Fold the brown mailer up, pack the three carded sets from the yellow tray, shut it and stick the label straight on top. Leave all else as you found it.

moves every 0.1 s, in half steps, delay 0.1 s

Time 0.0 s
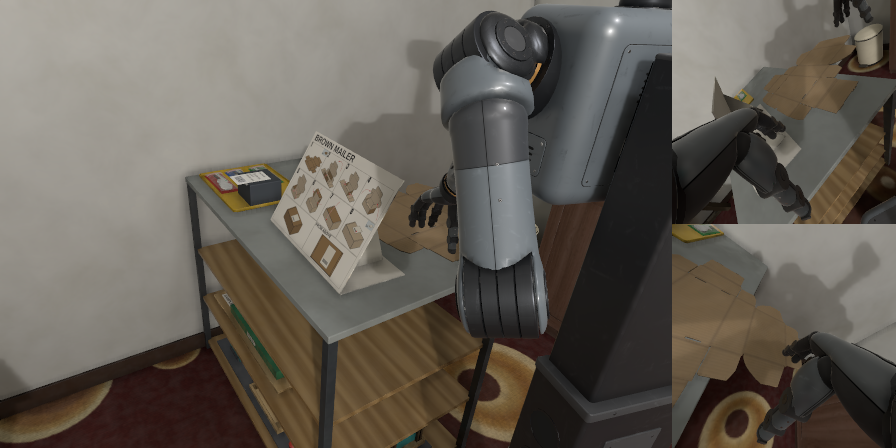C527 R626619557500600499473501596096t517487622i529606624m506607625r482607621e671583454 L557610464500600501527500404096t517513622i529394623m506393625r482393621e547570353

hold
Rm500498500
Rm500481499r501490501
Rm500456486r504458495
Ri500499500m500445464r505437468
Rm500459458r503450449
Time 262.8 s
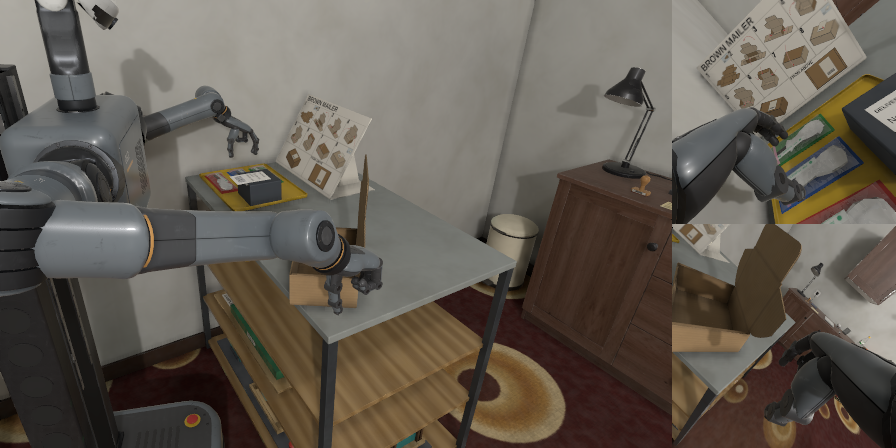C527 R510617413510599510572486568039t517508624i527584625m506544575r487540567e424547334 L419626633501600500418501443071t517497624i528410625m506409625r487460567e335599561

L502552501
L504582501
L502582501500498500500
L502568499
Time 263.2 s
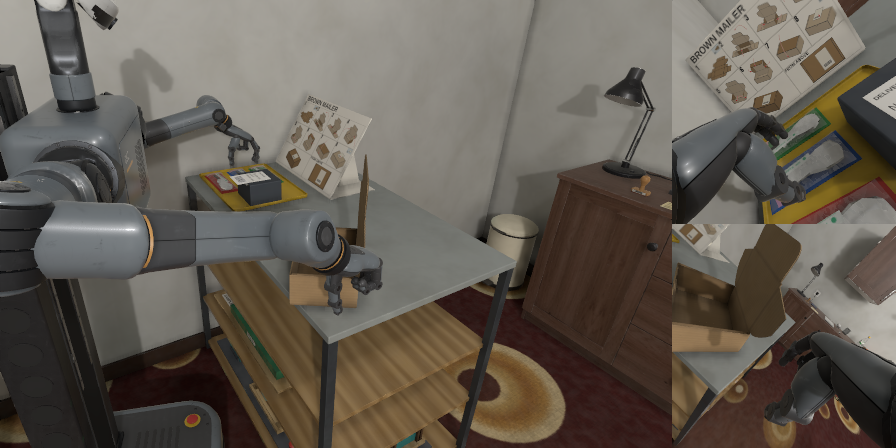C527 R510617413510599510572486568039t517508624i527584625m506544575r487540567e424547334 L420638634501600500418501443072t517498624i528410625m506409625r487460567e335604559

L500554500
L500538500
L500518500
L499506498
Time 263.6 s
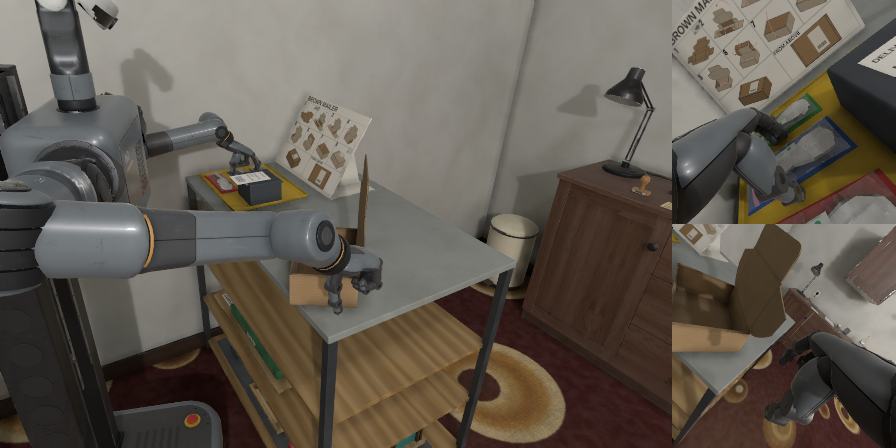C527 R510617413510599510572486568039t517508624i527584625m506544575r487540567e424547334 L420648634501600500419501442072t517498624i528410625m506410625r487460567e336606557

Lm500499500
Lt500496500i500504500m500504500
Lt500491500i499510500m500510500
Lt500488500i499512500m500512500
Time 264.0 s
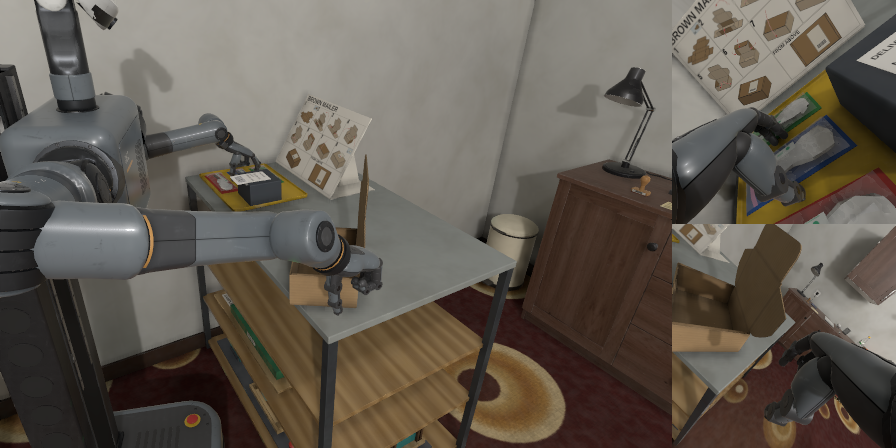C527 R510617413510599510572486568039t517508624i527584625m506544575r487540567e424547334 L420648634501600501419501442069t517497624i527412625m506410624r487460567e336606557

Lt500488500i499511500m500512500
Lt501500500i500501500m500501500
Lt501496500i500501500r500500499
Lt501491500i500502500m500502499r500500497
Lt501489500i500503500
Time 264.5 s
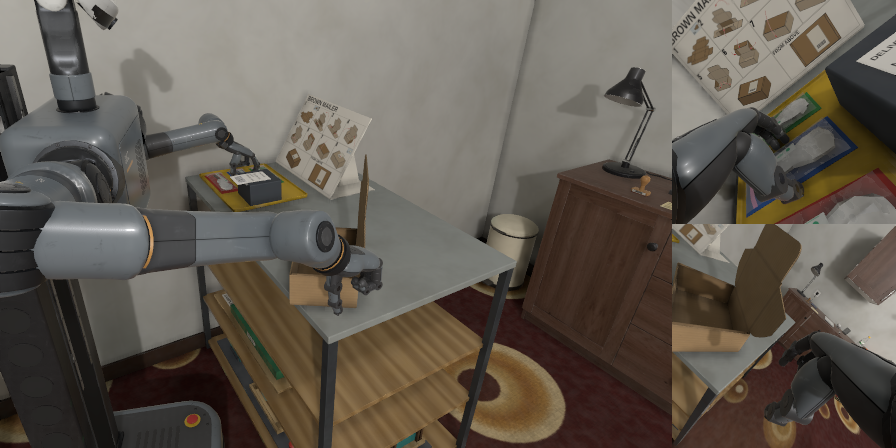C527 R510617413510599510572486568039t517508624i527584625m506544575r487540567e424547334 L420648634501600501418501442059t516494623i527419625m506418625r487460566e336606557

Lt501489500i500505500m500504500r500500497
Lr500500497
Lm500505500r500500497
hold
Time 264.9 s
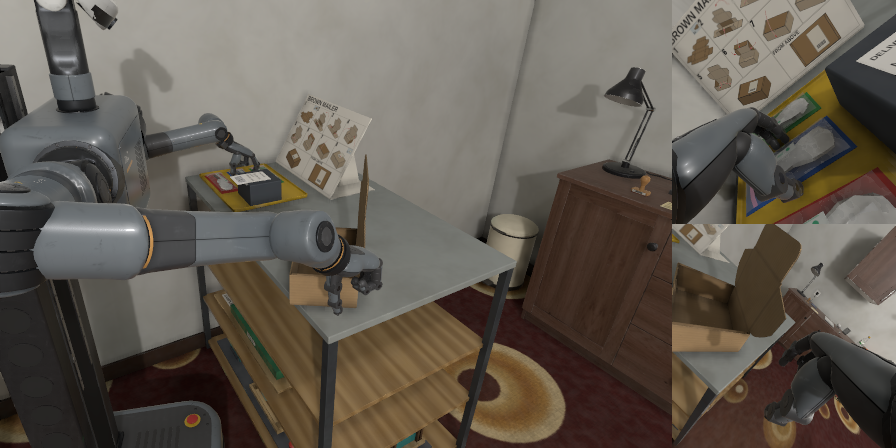C527 R510617413510599510572486568039t517508624i527584625m506544575r487540567e424547334 L420648634501600500418501442057t516492624i527419625m506419625r487460562e336606557

Lm500504499r500500497
L500502500
L500486500
L500460500r500499498
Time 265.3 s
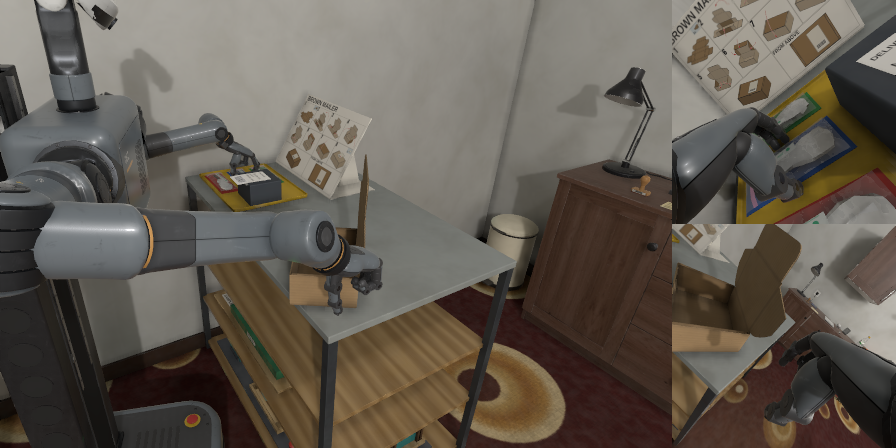C527 R510617413510599510572486568039t517508624i527584625m506544575r487540567e424547334 L420647634501600500418501442057t516492624i527419625m506419624r487460559e336606557

L500428500
L500408500
L500400500r500499499
L503410497
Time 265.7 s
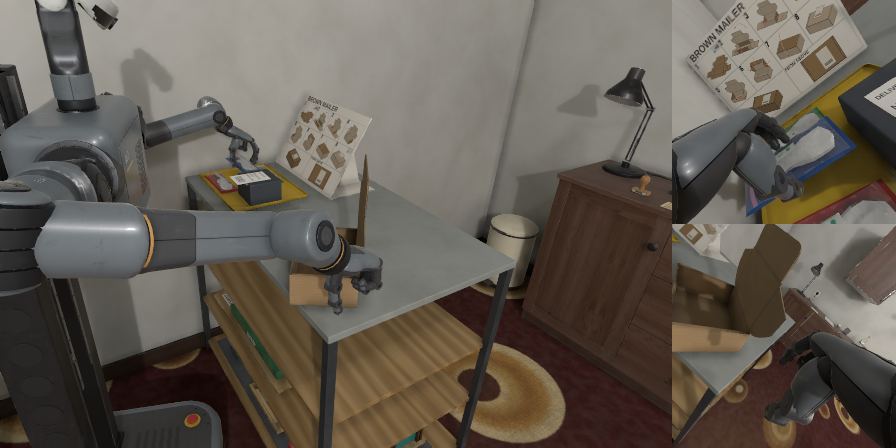C527 R510617413510599510572486568039t517508624i527584625m506544575r487540567e424547334 L420629634501600500418501442057t516492624i527419625m506419624r487459557e335601561

L510432491500502500500
L523458479500504500500
L544478456501510502500e505488511
L565490435500516500500e509492510
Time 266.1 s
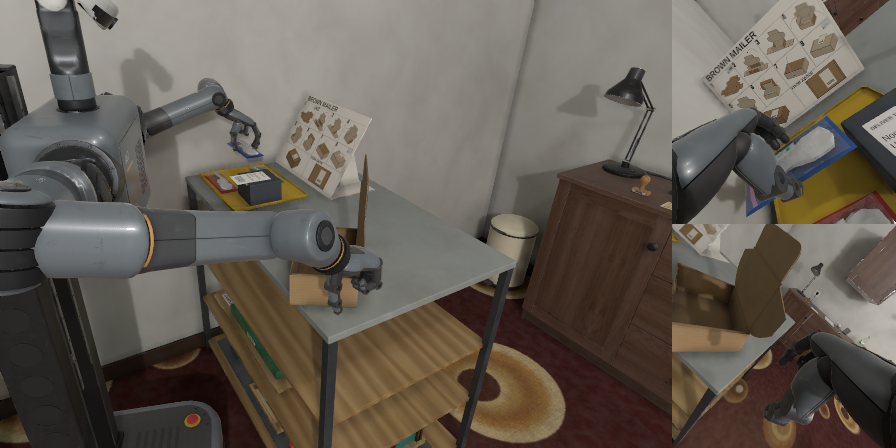C527 R510617413510599510572486568039t517508624i527584625m506544575r487540567e424547335 L425618628501600501416501445057t516492624i527419625m506419624r487458557e336597564

L574498424500518500500e515496510
L575500422500518500500e520496513
L577500421498520501500
L575500422498520499500
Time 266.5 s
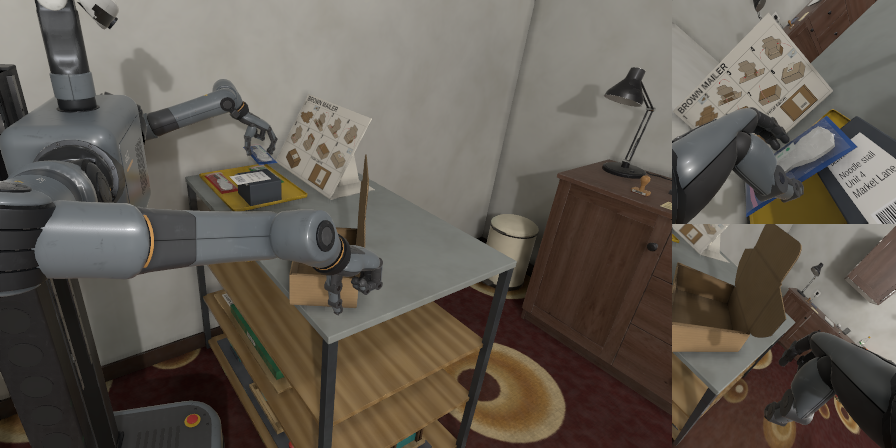C527 R510617413510599510572486568039t517508624i527584625m506544575r487540567e424547334 L442618611500600501409500458057t516492624i527419625m506419624r487458557e341596567

L577500421499518498500
L577500421499518498500
L576500424500518500500
L575500422500518500500
